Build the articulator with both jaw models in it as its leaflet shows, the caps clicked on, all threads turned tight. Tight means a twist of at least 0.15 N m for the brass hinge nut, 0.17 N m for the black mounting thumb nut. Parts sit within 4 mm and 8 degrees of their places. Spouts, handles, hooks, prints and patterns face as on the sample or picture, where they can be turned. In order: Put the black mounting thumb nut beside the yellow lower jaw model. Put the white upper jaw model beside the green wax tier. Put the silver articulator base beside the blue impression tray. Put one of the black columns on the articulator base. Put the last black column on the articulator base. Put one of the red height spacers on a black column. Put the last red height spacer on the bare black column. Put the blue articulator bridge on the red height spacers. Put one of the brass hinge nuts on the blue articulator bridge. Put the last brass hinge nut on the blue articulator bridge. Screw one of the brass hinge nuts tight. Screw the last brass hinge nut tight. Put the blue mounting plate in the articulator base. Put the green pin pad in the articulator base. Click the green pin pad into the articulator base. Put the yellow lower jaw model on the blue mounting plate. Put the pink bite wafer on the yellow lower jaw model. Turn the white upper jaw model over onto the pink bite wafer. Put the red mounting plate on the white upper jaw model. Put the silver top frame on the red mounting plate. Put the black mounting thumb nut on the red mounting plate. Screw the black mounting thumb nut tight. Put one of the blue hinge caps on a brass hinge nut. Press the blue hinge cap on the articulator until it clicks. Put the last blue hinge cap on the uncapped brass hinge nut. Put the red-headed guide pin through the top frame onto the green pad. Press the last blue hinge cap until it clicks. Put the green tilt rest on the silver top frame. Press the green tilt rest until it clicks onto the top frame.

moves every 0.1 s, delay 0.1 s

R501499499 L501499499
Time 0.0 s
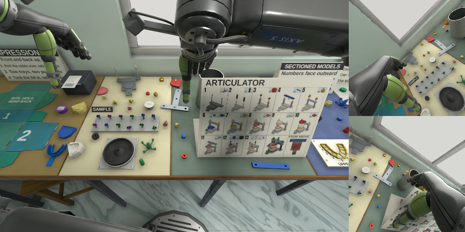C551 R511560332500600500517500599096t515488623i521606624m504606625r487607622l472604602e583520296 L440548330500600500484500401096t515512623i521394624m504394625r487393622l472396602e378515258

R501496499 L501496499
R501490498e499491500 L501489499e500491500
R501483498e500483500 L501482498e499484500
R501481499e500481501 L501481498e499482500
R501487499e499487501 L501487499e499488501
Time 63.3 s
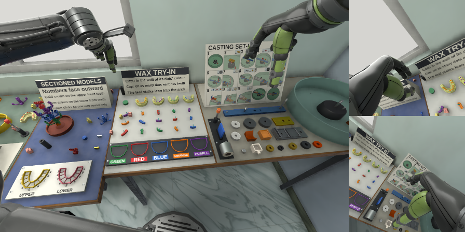C551 R552546330500600500489500599096t515488623i524605624m506606625r490540566l479539560e618513264 L442579379496599512527513405027t515474625i523432626m506432625r490460566l478461560e393531297

hold
hold
hold
L499503502500497500500
L497509507500494501500
L495517513499489502500
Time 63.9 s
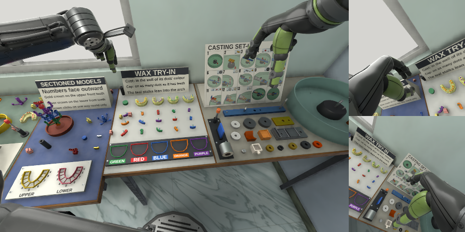C551 R552546330500600500489500599096t515488623i524605624m506606625r490540566l479539560e618513264 L442579380496599512529513405027t515474625i523432626m506432625r490460566l478461560e393531298

L493524518499485502500t500499500i500501500m500501500
L492528522499483502500
L491529523499482503500
L491529522500482503500
L491528522500482503500e534512522
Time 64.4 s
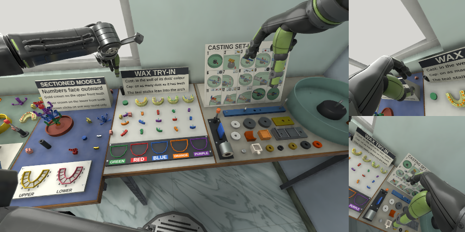C551 R552547330500600500489500599096t515488623i524605624m506606625r490540566l479539560e618513264 L437593390489599507553512416026t515474625i523433626m506433625r490460566l478461560e404536308

L491528522499482503500
L492528522499483503500
L494528517500486502500
L496524511500490502500
L497517505500495501500
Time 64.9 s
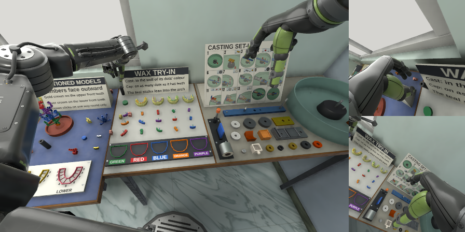C551 R552546330500600500489500599096t515488623i524605624m506606625r490540566l479539560e618513264 L432610401483599500576513437026t515473625i523433626m506433625r490460566l478461560e423545318

L499511501
L500504499501500500500
hold
hold
hold
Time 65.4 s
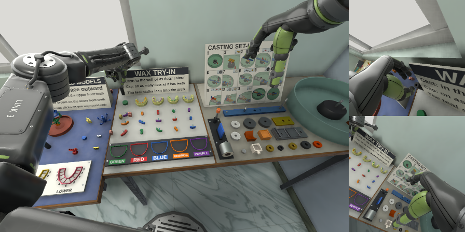C551 R552546330500600500489500599096t515488623i524605624m506606625r490540566l479539560e618513264 L431616402482598500579514440026t515473625i523433626m506433625r490460566l478461560e427549320

hold
hold
L499498498
L498498498
L499498499
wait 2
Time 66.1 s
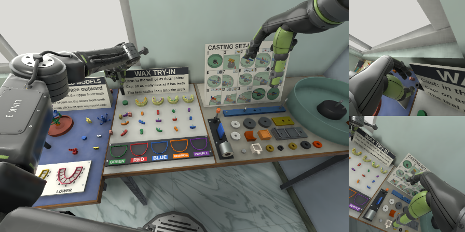C551 R552546330500600500489500599096t515488623i524605624m506606625r490540566l479539560e618513264 L431615402482598500579514440026t515473625i523433626m506433625r490460566l478461560e427549320

L501503498
L501508498
L501515498
L502518498
L502517498
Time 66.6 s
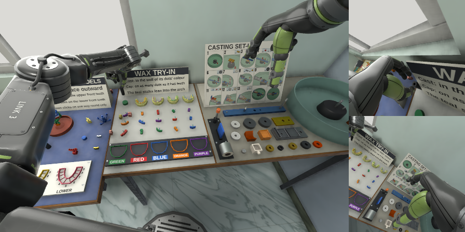C551 R552546330500600500489500599096t515488623i524605624m506606625r490540566l479539560e618513264 L431619402482598500579514440026t515473625i523433626m506433625r490460566l478461560e428552320

L500513499e507505500
L500508499e506503500
L500503499
hold
hold
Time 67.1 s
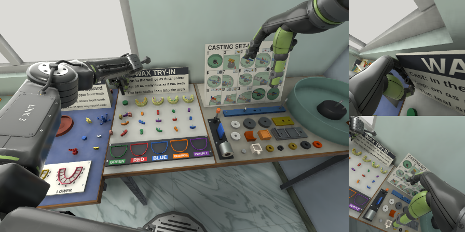C551 R552547330500600500489500599096t515488623i524605624m506606625r490540566l479539560e618513264 L431626402482598500579514440026t515473625i523433626m506433625r490460566l478461560e430555320

Lt500494500i500506500m500505500
hold
Lt500494500i500507500m500505500
Lt500494500i500507500m500506500
Lt500495500i500507500m500505500
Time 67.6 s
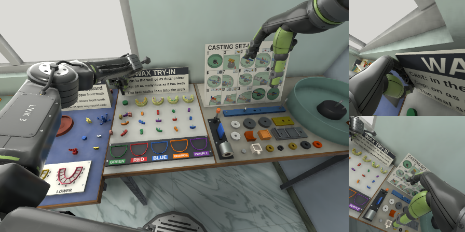C551 R552547330500600500489500599096t515488623i524605624m506606625r490540566l479539560e618513264 L431626402482598500579514440014t515467625i524439626m506438626r490460566l478461560e430555320

Li500507500m500506500
Lt500495499i500503499m500502499
Lt501490497i499504498m500503498r500500498l501500498
Lt501485495i499505497m500504497r500500497
Lm500505497l501500497
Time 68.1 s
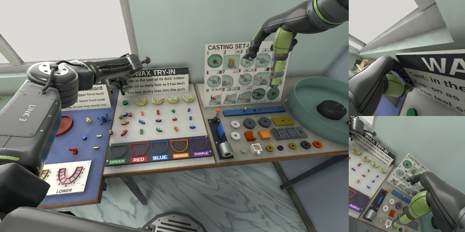C551 R552547330500600500489500599096t515488623i524605624m506606625r490540566l479539560e618513264 L431626402482598500579514440009t515466625i524443626m506441626r490460565l479461559e430555320

Lt501488495r500500497
Lt501489496m499506497r500500497l501500498
Lt502489496l500500498
Li498506498r500500497l500500498
hold
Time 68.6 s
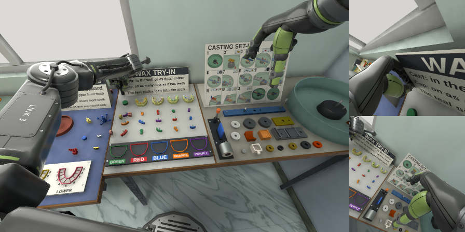C551 R552547330500600500489500599096t515488623i524605624m506606625r490540566l479539560e618513264 L431626402482598500579514440007t515464624i525443626m506441625r490460561l479461555e430555320

R501500499 L500498499r500499497l500499498
R506504499 L500494499
R513509500500501500500t500505501i500493501m500494500 L500488498
R524518501500502500500t500512501i500485501m500488500 L500478498i498507497r499499498l500499498
R533525501500503500500t500512501i500486501m500488500 L501470497500501499500
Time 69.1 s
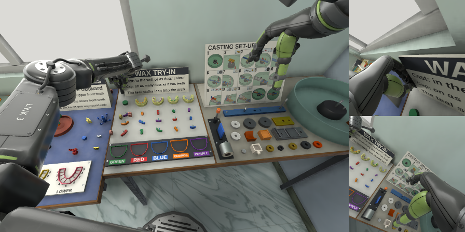C551 R556550331500600500490500600096t515490624i524601625m506603625r490540566l479539560e619515262 L431623402482598500579514440007t515464624i524443626m506441625r490459558l479460553e429554320

R539529502500503500500t500513500i500489500m500488500 L502464493500504499500
R541531502501503500500t500512500i500489500m500488500 L502460487500508499500m501504499r500498499l500499499
R541532502501504500500t500513500i500489500m500488500e515522479 L503456481500513498500e467469487
R540531502500504500500t500513500i500489500m500488500e512518480 L505454477499516498500
R540531502500503499500t500511500i500488500m500488500 L505454475499517498500
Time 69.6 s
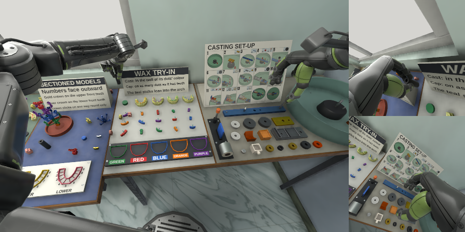C551 R577567333499600500497500600056t515511624i524581626m506584625r490540566l479539560e629527252 L433602397484599503569513429008t515465624i524443625m507441625r490457556l478458551e416541316

R540531502500503499500t500510500i500488500m501488500 L505454476499518498500
R541532503500504500500t500509500i500494500m501493500 L505454476499518498500
R541531503501504500500t500502500i500496500m500495500 L505454476498518497500
R541531503501503500500t500503500m500497500 L505455477498517497500
R540531503501503500500i500497500m500498500 L505459478499516498500e483488481
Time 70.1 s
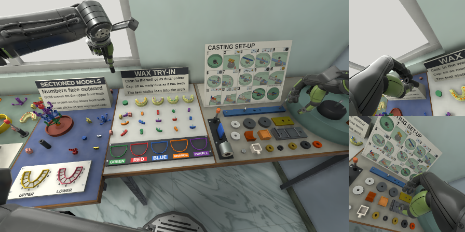C551 R600585335500600500503500600032t515523624i524569626m506570625r490540566l479539560e634538243 L437577385490599505542509410008t515465624i524443625m507441625r490457556l478458551e399530304

R540531503500504499500t501510498i499494498m500495498r500501498l500501498 L503472482499513499500e487491485
R540531502500504499500t500504499i500498499m500498499r500501500l500500499 L502486488499509499500
R538529503501503500500t499500500i500502500m500500501 L501498494500505499500
R535527503501503500500t499497501m500502501r500500501l500500501 L500505498
R527520502
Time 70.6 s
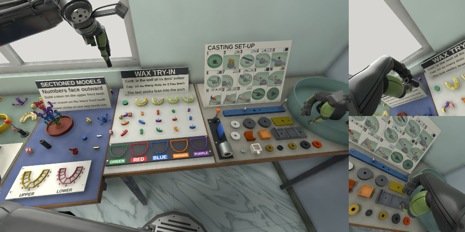C551 R622602337500600500509500600025t515527624i524566625m506567625r490541566l479539559e635544239 L438568378493600507525508404008t515465624i524443625m507441625r490457556l478458551e393527297

R517512500 Lm499505498
R507504499500501499500
hold
hold
hold
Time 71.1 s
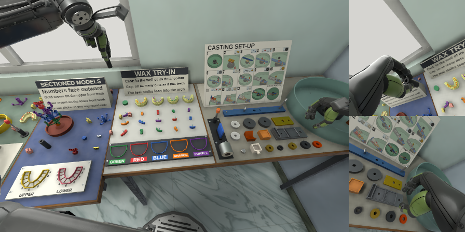C551 R629607338501600500511500599027t515526624i524568625m506568625r490540566l478539560e635545239 L438568378493600506525508404007t515465624i524443625m506441625r490457556l478458551e392528297

R499499500
hold
B499502500
B497508501
B494516503
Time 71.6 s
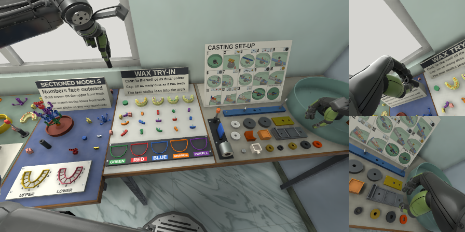C551 R628608338500600500511500599027t515526624i524568625m506568625r490540566l478539560e634545239 L438568378493600506525508404007t515465624i524443625m506441625r490457556l478458551e391528296

B491524505
L494500498 B488533506
B485540507
B482547509
B480552510
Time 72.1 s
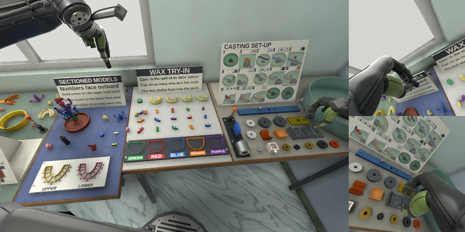C551 R628607338501600500511500599027t515526624i524568625m506568625r490540566l478539560e637545239 L437569378493600506525508404007t515465624i524443625m506441625r490457556l478458551e394528297

B478556510
B477559511
B476562511
B475564512
B475564512
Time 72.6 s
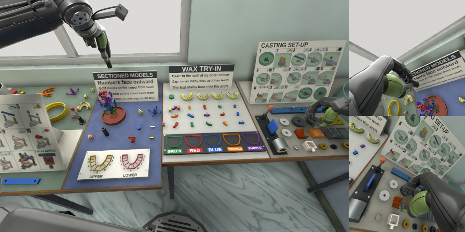C551 R629608338501600500511500599027t515526624i524568625m506568625r490540566l478539560e638545239 L438568378493600506525508404007t515465624i524443625m506441625r490457556l478458551e396528297

B475564512
B476562511
B477559511
B479554510
B481550509
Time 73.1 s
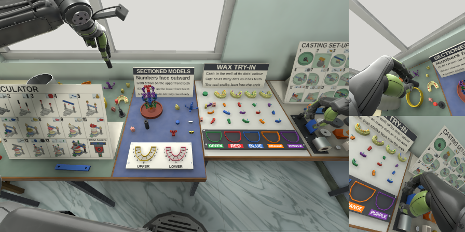C551 R629607338501600500511500599027t515526624i524568625m506568625r490540566l478539560e636545239 L439569378493600506525508404007t515465624i524443625m506441625r490457556l478458551e393528297

B483543508
B486537507
B489530506
B492522504
B495513502
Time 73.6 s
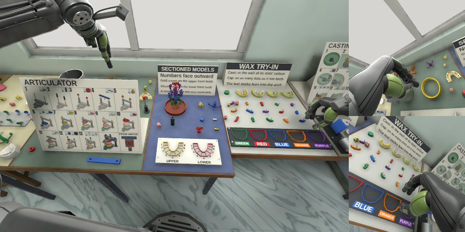C551 R629607338501600500511500599027t515526624i524568625m506568625r490540566l478539560e638545240 L439569378493600506525508404007t515465624i524443625m506441625r490457556l478458551e395528297

B498505501
B499504501
B498510502
B496520503
B494528505
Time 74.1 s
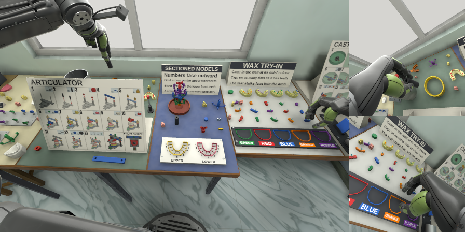C551 R628608338500600500511500599027t515526624i524568625m506568625r490540566l478539560e634545239 L438568378492600506525508404007t515465624i524443625m506441625r490457556l478458551e391528297

B492535506
B490542507
B489548508
B488553509
B487556510
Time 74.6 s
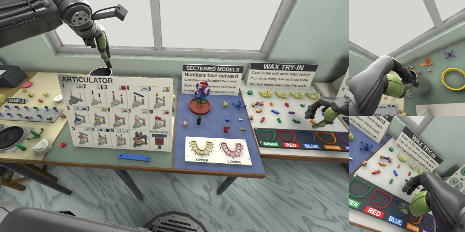C551 R628607338501600500511500599027t515526624i524568625m506568625r490540566l478539560e638545239 L438568378493600506525508404007t515465624i524443625m506441625r490457556l478458551e395528297

B487560510
B486563511
B485564511
B485564511
B486564511
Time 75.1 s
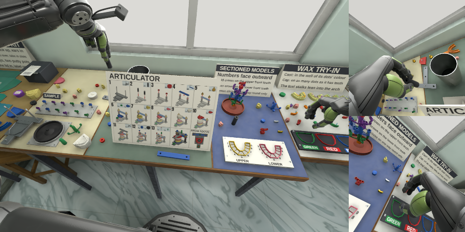C551 R629607338501600500511500599027t515526624i524568625m506568625r490540566l478539560e639545238 L438569378493600506525508404007t515465624i524443625m506441625r490457556l478458551e397528297

B486562511
Lm500506497 B486560510
B487556509
B489552509
B490546508
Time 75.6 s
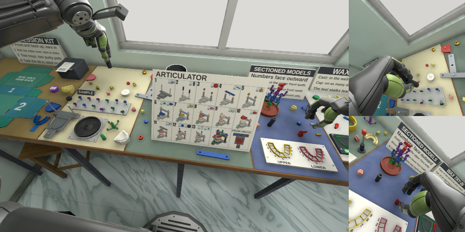C551 R629607338501600500511500599027t515526624i524568625m506568625r490540566l478539560e639545239 L439569378493600506525508404007t515465624i524443625m506442625r490457556l478458551e396528297

B491541507
B492534506
B494527505
B496519503
B498511502
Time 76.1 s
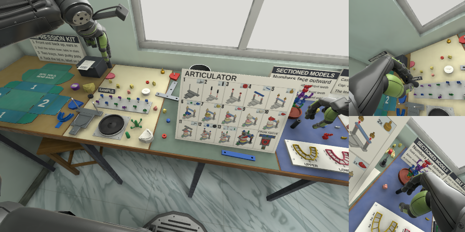C551 R629607338501600500511500599027t515526624i524568625m506568625r490540566l478539560e637545239 L439569378493600506525508404007t515465624i524443625m506442625r490457556l478458551e395528297

hold
hold
hold
hold
hold
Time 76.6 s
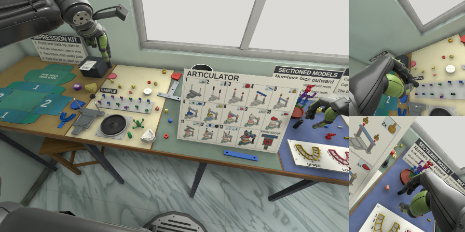C551 R629608338501600500511500599027t515526624i524568625m506568625r490540566l478539560e634545239 L438568378493600506525508404007t515465624i524443625m506442625r490457556l478458551e392528297

Lm500504498
hold
hold
hold
L496503497500502500500
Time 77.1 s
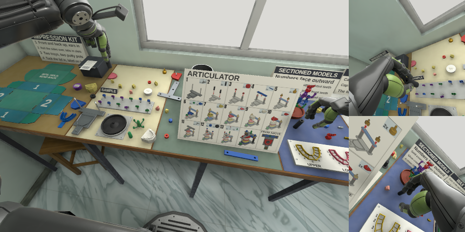C551 R629607338501600500511500599027t515526624i524568625m506568625r490540566l478539560e635545239 L438569378493600506525508404007t515465624i524443625m506442625r490457556l478458551e393528297

L491508495501505500500
L484515492501509501500
L479521490502513501500
L476525488502516501500
L474526487502517501500
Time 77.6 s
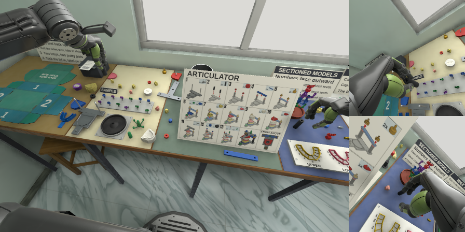C551 R629607338501600500511500599027t515526624i524568625m506568625r490540566l478539560e635545239 L431576375493599510509510401007t515465624i524443625m506442625r490457556l478458551e386533290

L474527487502517502500
L474528487502516502500
L475527488502516501500
L477526489502515501500
L482525491501511501500
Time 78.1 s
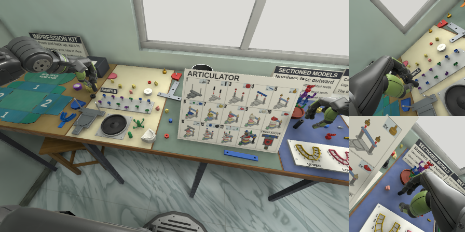C551 R629607338501600500511500599027t515526624i524568625m506568625r490540566l478539560e635545239 L416593368493599516475514404007t515465624i524443625m506442625r490457556l478458551e374545271

L488522494501507501500
L494515497501504500500
L498509498
L500503499
hold
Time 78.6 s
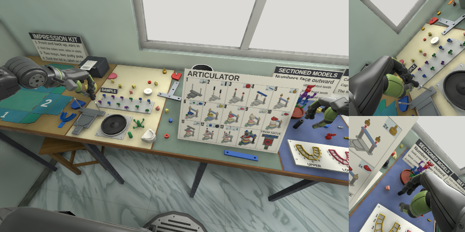C551 R629607338501600500511500599027t515526624i524568625m506568625r490540566l478539560e635545240 L412601366494598517469515406007t515465624i524443625m506442625r490457556l478458551e373547268

hold
L501499499499500500500
L501500500497500500500
L501501500496500499500
L500503500497500499500
L500504499
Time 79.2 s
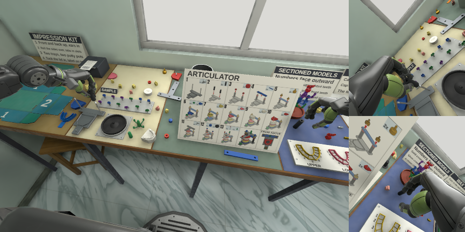C551 R629607338501600500511500599027t515526624i524568625m506568625r490540566l478539560e635545240 L413602367495599514469511406007t515465624i524443625m506442625r490457556l478458551e374546270

L500504499
L500503499
L500503499
L500504499
L500504499
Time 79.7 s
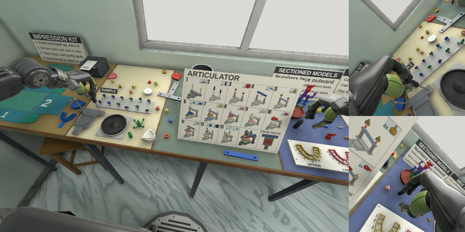C551 R629607338501600500511500599027t515526624i524568625m506568625r490540566l478539560e635545239 L413604367495599512469510406007t515465624i524443625m506442625r490457556l478458551e374547271

L500503499
L500501499
hold
hold
L500503499
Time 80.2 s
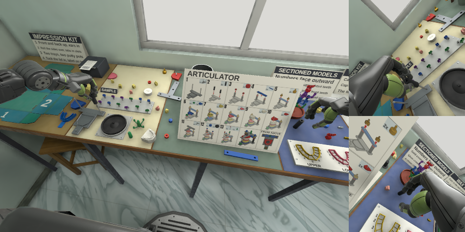C551 R629607338501600500511500599027t515526624i524568625m506568625r490540566l478539560e635545239 L413606367495599512469510406007t515465624i524443625m506442625r490457556l478458551e374547271

L500508499
L499515499
L499520500
L499522499
L499522499e502500507
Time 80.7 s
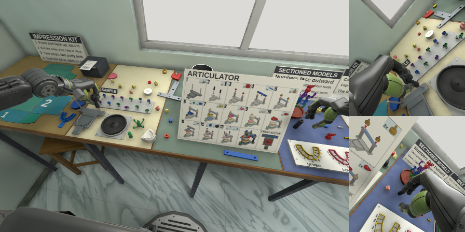C551 R629607338501600500511500599027t515526624i524568625m506568625r490540566l478539560e635545240 L413614367495599512469510406007t515465624i524443625m506442625r490457556l478458551e374548272

L500520499e502500508
L500516499e502501507
L500510499
L500503499
hold
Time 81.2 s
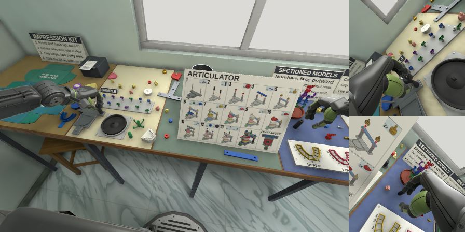C551 R629608338501600500511500599027t515526624i524568625m506568625r490540566l478539560e635545239 L413623367495599513469510406007t515465624i524443625m506441625r490457556l478458551e376548275

hold
Lt501494499i499504499m500502500
Lt499500500i500501500m500501500
Lt500502500i500498500m500498500
Lt500504500i500496500m500496500
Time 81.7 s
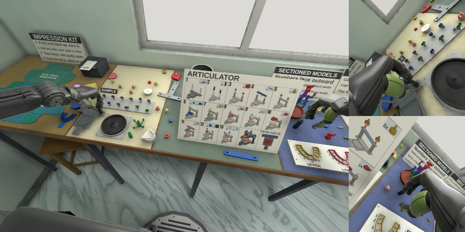C551 R629608338501600500511500599027t515526624i524568625m506568625r490540566l478539560e635545240 L413623367495599513469510406009t515466625i524442626m506441625r490457556l478458551e376548275

Lt500506500i500492500m500493500r500501502l500501501
Li500493500m500493500r500503503l501503503
Li500496500m500497500r500501505l500502504
Lt500501500r500501503l501502506
L500496499r500499505
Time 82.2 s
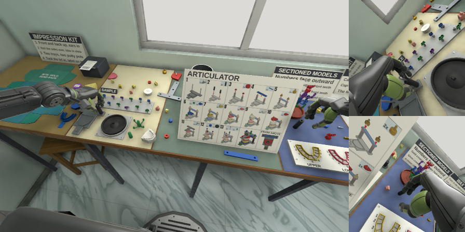C551 R629608338501600500511500599027t515526624i524568625m506568625r490540566l478539560e635545239 L413623366495599512469510406023t515472625i524434626m506434625r490459560l478461555e376548275

L500491499r500501505l501500504
L500483499r500501505
L500475499l500500502
L505472497t500503500i500497500m501497500
L514476494499500500500
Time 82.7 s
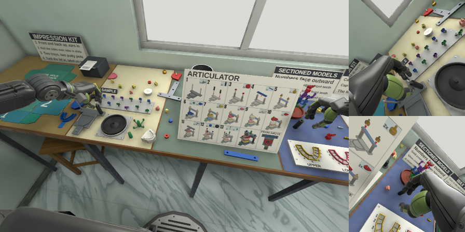C551 R629608338501600500511500599027t515526624i524568625m506568625r490540566l478539560e635545239 L413615367495599513469510406023t515472625i524434626m506434625r490460566l479461559e375548273

L525485490498500499500
L538496485m500499500
L546502481498500500500
L549505479498500500500e510496519
L550505480498500499500e512495524
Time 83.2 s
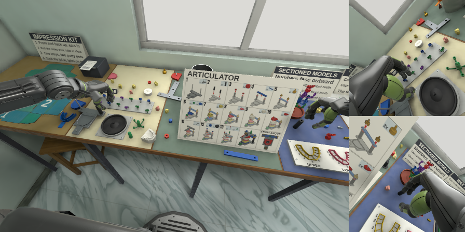C551 R629608338501600500511500599027t515526624i524568625m506568625r490540566l478539560e635545240 L432611360496599509469508405028t515475625i524431626m506431625r490460566l478461560e376547275

L550505480498500499500e516497528
L550506479497500499500
L549506479497500499500
L549505480498500499500
L550505480498500499500
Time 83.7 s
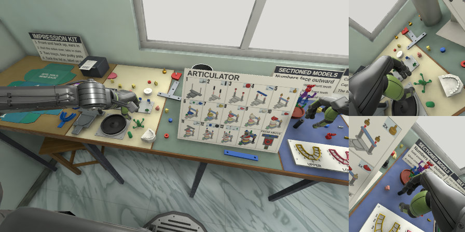C551 R629607338501600500511500599027t515526624i524568625m506568625r490540566l478539560e635545239 L463615348497600505469504405028t515475625i524431626m506431625r490460566l478461560e387545294

L549505480497500498500e533502534
L546505481e535501532
L538505483498501499500
L527503488
L514501493
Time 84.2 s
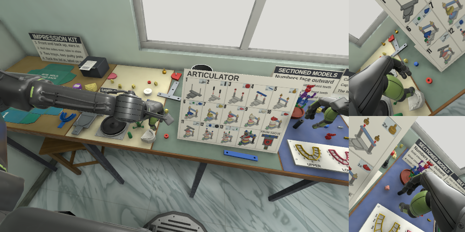C551 R629608338501600500511500599027t515526624i524568625m506568625r490540566l478539560e635545239 L484618340500600501468501405028t515475625i524431626m506431625r490460566l478461560e401547308

L504500497
hold
hold
hold
hold
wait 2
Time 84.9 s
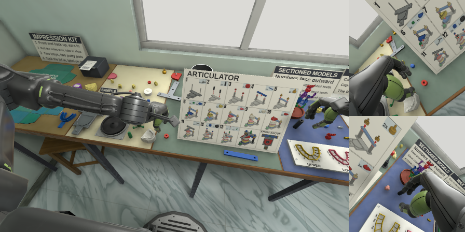C551 R629608338501600500511500599027t515526624i524568625m506568625r490540566l478539560e635545239 L487618339500600501468501405028t515475625i524431626m506431625r490460566l478461560e405548310

L498499500
hold
hold
hold
L504501497
L508502495
